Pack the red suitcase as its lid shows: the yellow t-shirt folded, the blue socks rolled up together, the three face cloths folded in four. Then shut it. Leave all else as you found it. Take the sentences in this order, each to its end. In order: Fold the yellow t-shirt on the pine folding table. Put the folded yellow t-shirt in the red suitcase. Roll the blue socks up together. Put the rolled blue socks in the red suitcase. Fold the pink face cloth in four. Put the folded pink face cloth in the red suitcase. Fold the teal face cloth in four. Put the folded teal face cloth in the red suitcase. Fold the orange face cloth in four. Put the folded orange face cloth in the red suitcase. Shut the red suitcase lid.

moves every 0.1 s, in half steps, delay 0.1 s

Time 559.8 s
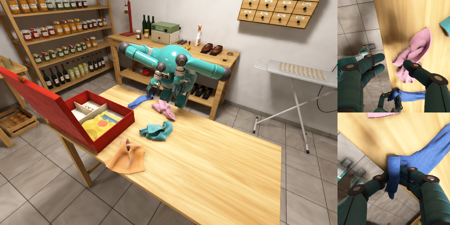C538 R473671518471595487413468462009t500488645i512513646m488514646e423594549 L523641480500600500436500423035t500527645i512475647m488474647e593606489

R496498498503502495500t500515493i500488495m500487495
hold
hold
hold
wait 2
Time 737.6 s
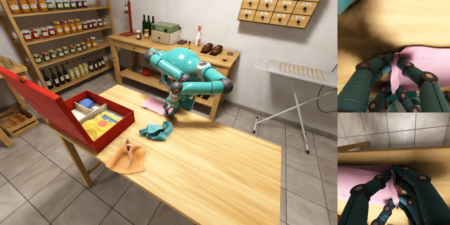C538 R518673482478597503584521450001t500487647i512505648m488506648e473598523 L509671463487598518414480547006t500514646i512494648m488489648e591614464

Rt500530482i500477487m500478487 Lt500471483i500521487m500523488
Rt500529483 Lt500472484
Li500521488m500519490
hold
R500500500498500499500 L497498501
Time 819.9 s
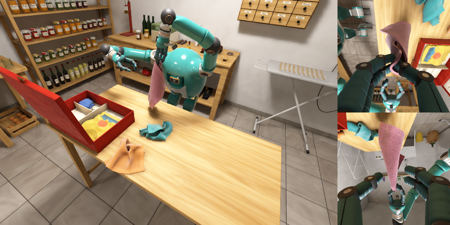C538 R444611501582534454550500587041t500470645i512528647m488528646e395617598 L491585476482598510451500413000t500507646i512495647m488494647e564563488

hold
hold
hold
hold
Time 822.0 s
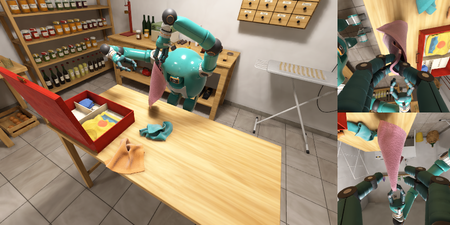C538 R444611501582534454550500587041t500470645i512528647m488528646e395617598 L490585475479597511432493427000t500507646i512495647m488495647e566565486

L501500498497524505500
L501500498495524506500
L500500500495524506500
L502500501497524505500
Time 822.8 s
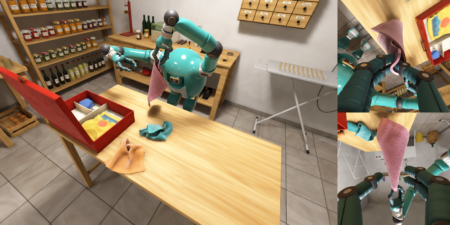C538 R444611501582534454550500587041t500470645i512528647m488528646e395617598 L491585475475596513411482458000t500507646i512495647m488495647e567568483

L501500498497522505500
L501500498496522505500
L500500500495524506500
L500500500494524508500e510500498
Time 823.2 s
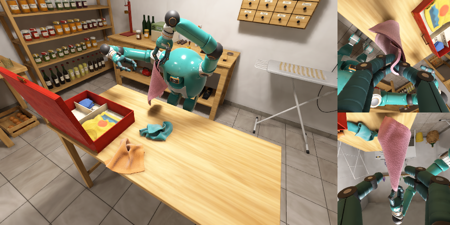C538 R444611501582534454550500587041t500470645i512528647m488528646e395617598 L491585475473595515406478473000t500507646i512495647m488495647e568569482

L500500500494522508500
L502498501494522508500
L502500501494524508500
L500500500494524508500
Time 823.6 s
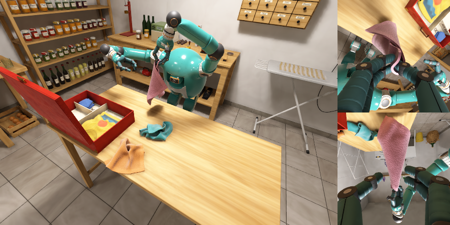C538 R444611501582534453550500587041t500470645i512528647m488528646e395617598 L491585475470594516405471490000t500507646i512495647m488495647e569569481

L500500500495522506500
L500500500495522506500
L500500500494522508500
L500500500494522508500
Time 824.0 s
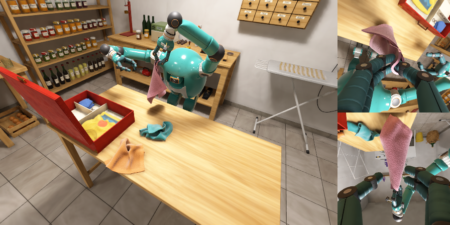C538 R444611501582534454550500587041t500470645i512528647m488528646e395617598 L491585475468593517406466508000t500507646i512495647m488495647e570571480

L503500499494524508500t500473483
L501500498494524508500
L500500500494522508500
L500500500494522508500
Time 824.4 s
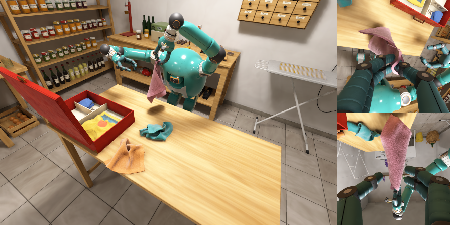C538 R444611501582534454550500587041t500470645i512528647m488528646e395617598 L491585475465592518411462525000t500506646i512495647m488495647e572572479

L500500500495522506500
L500502500495524506500
L500500500492524507500
L503500499492522507500
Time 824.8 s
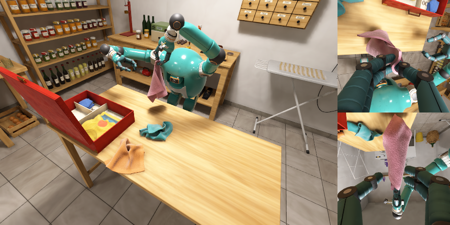C538 R444611501582534454550500587041t500470645i512528647m488528646e395617598 L491585475464591520419459542000t500506645i512495647m488495647e572574477

L502500501492522507500
L500500500491522509500
L500500500491522509500
L500500500491522509500
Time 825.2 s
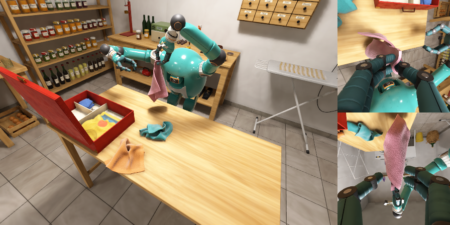C538 R444611501582534454550500587041t500470645i512528647m488528646e395617598 L491585475462590521430457557000t500506645i512496647m488495647e573576476

L500500500491522509500e507502499
L501500498492522507500
L502500501492522507500
L500500500491522509500
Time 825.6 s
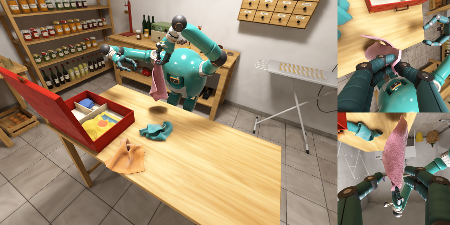C538 R444611501582534454550500587041t500470645i512528647m488528646e395617598 L491585475460589522445457572000t500506645i512496647m488495647e574577476

L500500500491522509500
L500500500491520509500
L501500498492520507500
L501500498492522507500
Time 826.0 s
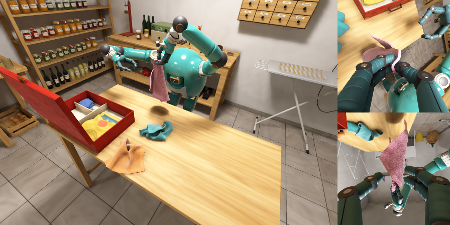C538 R444611501582534453550500587041t500470645i512528647m488528646e395617598 L491585475457588522458459581000t500506645i512496647m488495647e575578475

L500500500491522509500
L500500500491522509500
L502500501492522507500
L500500500492522507500
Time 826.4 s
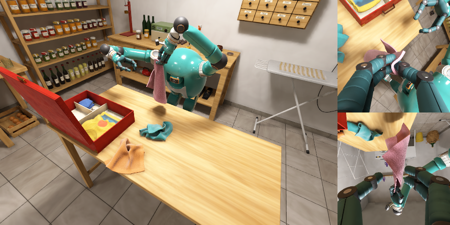C538 R444611501582534453550500587041t500470645i512528647m488528646e395617598 L491585475456586524476463590000t500506645i512496647m488495647e575580473

L500500500491522509500
L500500500491522509500
L500500500489520508500
L500500500489520510500
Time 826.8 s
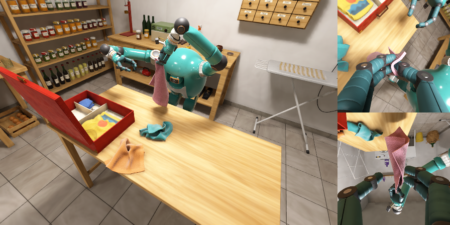C538 R444611501582534454550500587041t500470645i512528647m488528646e395617598 L491585475455585526491467594000t500505645i512496646m488495647e575581473

L500500500489520510500
L500500500489520508500e507502499
L500500500489522508500
L500500500489522508500
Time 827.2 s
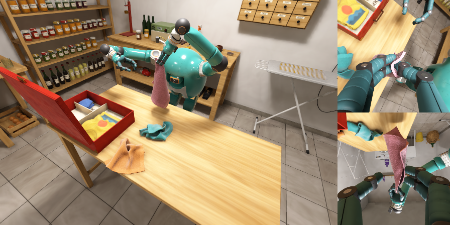C538 R444611501582534453550500587041t500470645i512528647m488528646e395617598 L491585475453584526508475597000t500505645i512496646m488495647e576582472

L500502500491520509500
L500500500490520511500
L500500500489520510500
L502500501489520508500
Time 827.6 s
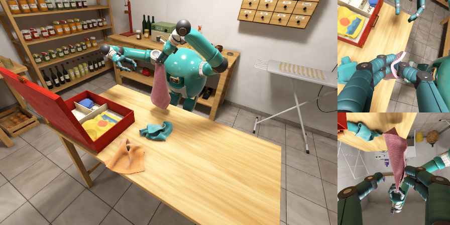C538 R444611501582534454550500587041t500470645i512528647m488528646e395617598 L491585475451583527526485595000t500505645i512497646m488495647e577584471

L500500500489522508500
L501500498489522508500
L500500500489520508500
L500500500489520508500i500520489
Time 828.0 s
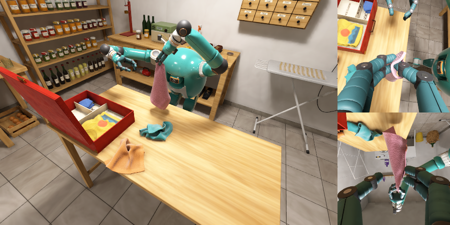C538 R444611501582534454550500587041t500470645i512528647m488528646e395617598 L491585475450582528539493592000t500505645i512497646m488495647e576585470

L500500500492516507500
L500500500495512506500
hold
hold
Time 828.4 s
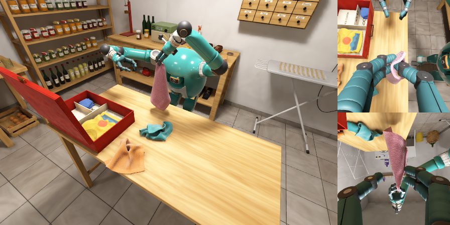C538 R444611501582534454550500587041t500470645i512528647m488528646e395617598 L491585475449581529549500587000t500505645i512497646m488495647e576587470

hold
hold
hold
hold
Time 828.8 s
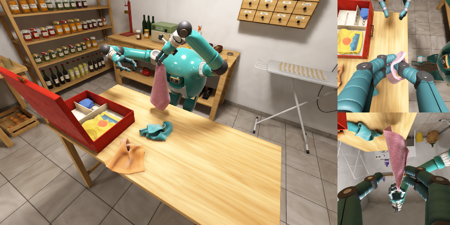C538 R444611501582534454550500587041t500470645i512528647m488528646e395617598 L491585475449581529549500587000t500505645i512497646m488495647e576587470

hold
hold
hold
hold
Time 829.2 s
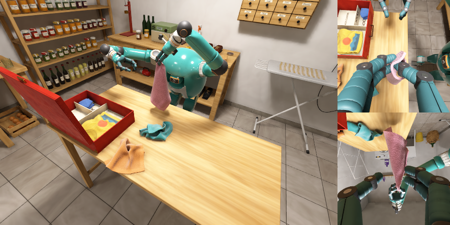C538 R444611501582534454550500587041t500470645i512528647m488528646e395617598 L491585475449581529549500587000t500505645i512497646m488495647e576587470

hold
hold
hold
hold
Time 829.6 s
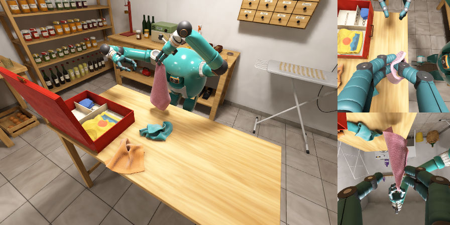C538 R444611501582534454550500587041t500470645i512528647m488528646e395617598 L491585475449581529549500587000t500505645i512497646m488495647e576587470

hold
hold
hold
hold
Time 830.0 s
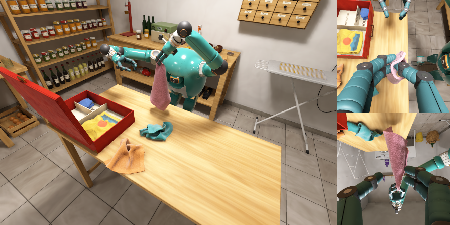C538 R444611501582534454550500587041t500470645i512528647m488528646e395617598 L491585475449581529549500587000t500505645i512497646m488495647e576587470

hold
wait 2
R511508501497500496500t500504500i500495500m500496500e496514503
R526516501495500491500e498530504 Le502500501
R538524500494500489500t500504500i500495500m500496500e497542505
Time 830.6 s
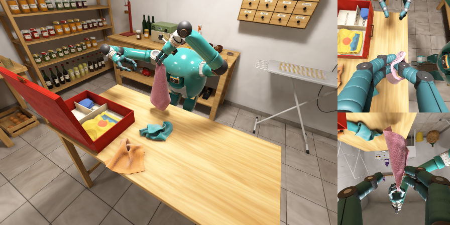C538 R445612501582533453550500587039t500471645i512527647m488527646e395618598 L491585475449581529549500587000t500505645i512497646m488495647e576587470

R544528501493500486500t500504500i500495500m500496500e498546504
R548528500492500485500t500504500m500496500e499554502
R548526500492500485500m500498500e502558496
R549524499492500485500t500510497i500492498m500493498e504560491
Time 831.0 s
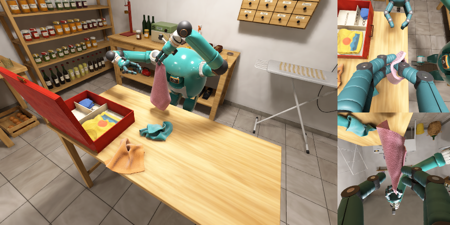C538 R454617501585523452549500587028t500477645i512521647m488522646e395628599 L491585475449581529549500587000t500505645i512497646m488495647e576587470

R552522498491500487500t500502500i500498500m500499500e507558485
R554522498494500489500t500507498i500494498m500495499e509562486
R552516498494500489500t500496502i500503501m500502501e511558481
R553516496493500490500e514552475
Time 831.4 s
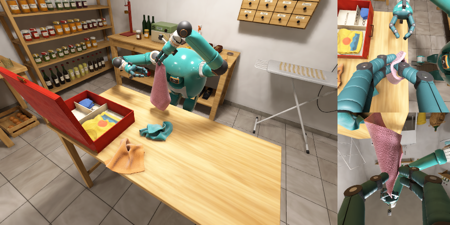C538 R465622501586511451549500587018t500483644i512517646m488518646e396641597 L491585475449581529549500587000t500505645i512497646m488495647e576587470

R553516496495500491500e515550476
R543512498497500492500
R529508498498500495500
R516504499499500497500
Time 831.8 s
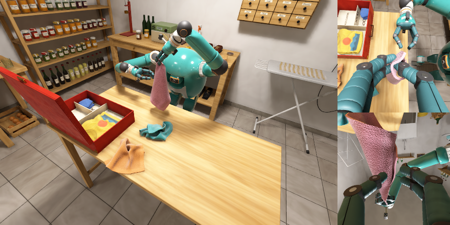C538 R476624500587503451549500587023t500479646i512519647m488520646e399651592 L491585475449581529549500587000t500505645i512497646m488495647e576587470

hold
R500500500
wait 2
R500498500
R502496501501500503500
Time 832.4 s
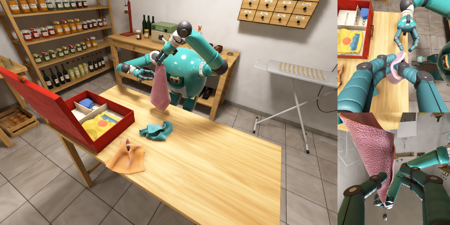C538 R478625500587502451550500587024t500479646i512519647m488520646e399652592 L491585475449581529549500587000t500505645i512497646m488495647e576587470

R502494501504500506500
R504494500503500508500
R504496500503500508500
R505496498504498506500
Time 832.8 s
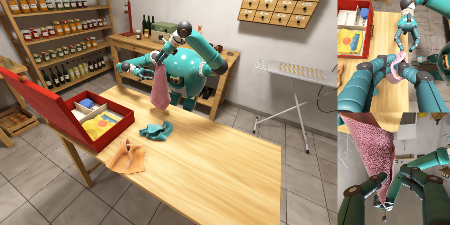C538 R478624500587506451550500587024t500479646i512519647m488520646e398649591 L491585475449581529549500587000t500505645i512497646m488495647e576587470

R505496498504500506500
R505496498504500506500
R508496497505500509500
R509496495505500509500
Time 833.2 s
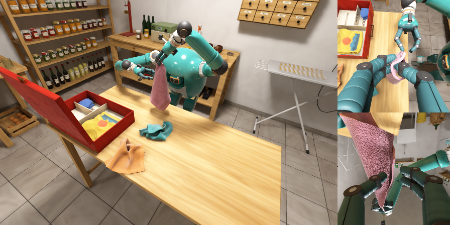C538 R479623499587511451549500587024t500479646i512519647m488520646e398644590 L491585475449581529549500587000t500505645i512497646m488495647e576587470

R509498495504500506500
R508498497504500506500
R511500496504500506500
R511498496503500508500
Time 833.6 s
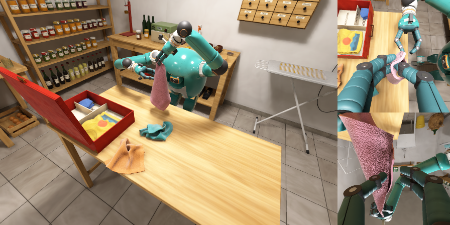C538 R481623499586517452549500587024t500479646i512519647m488520646e397640587 L491585475449581529549500587000t500505645i512497646m488495647e576587470

R511500496503500508500
R511498496504500506500e498474490
R513500495505500504500
R514500493502500505500
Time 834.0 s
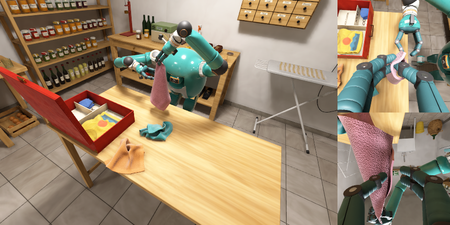C538 R484623498585523452549500587024t500479646i512519647m488520646e397634584 L491585475449581529549500587000t500505645i512497646m488495647e576587470

R515502492502500505500
R518504491503500504500
R518506489503500504500
R518506489
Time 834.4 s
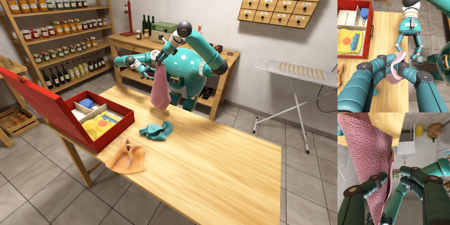C538 R487623496584527453549500587024t500479646i512519647m488520646e397633581 L491585475449581529549500587000t500505645i512497646m488495647e576587470

R516506490501500503500
R512504492501500503500
R506502496
hold
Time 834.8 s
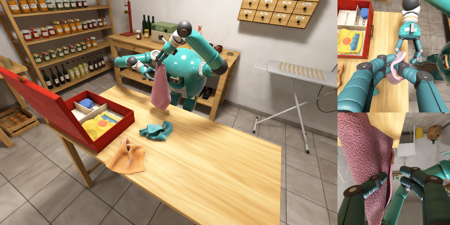C538 R490624494583529453549500587024t500479646i512519647m488520646e398632577 L491585475449581529549500587000t500505645i512497646m488495647e576587470

hold
hold
hold
hold
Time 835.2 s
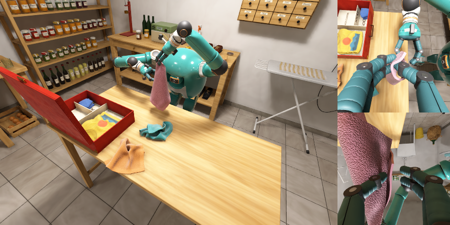C538 R490625494583529453549500587024t500479646i512519647m488520646e398632577 L491585475449581529549500587000t500505645i512497646m488495647e576587470

hold
hold
hold
hold
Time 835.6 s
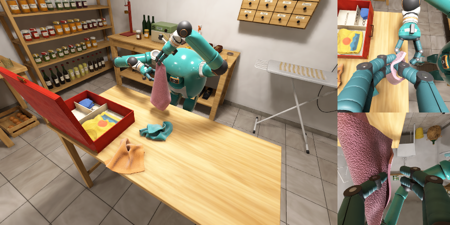C538 R490624494583529453549500587024t500479646i512519647m488520646e398632577 L491585475449581529549500587000t500505645i512497646m488495647e576587470

hold
hold
hold
hold
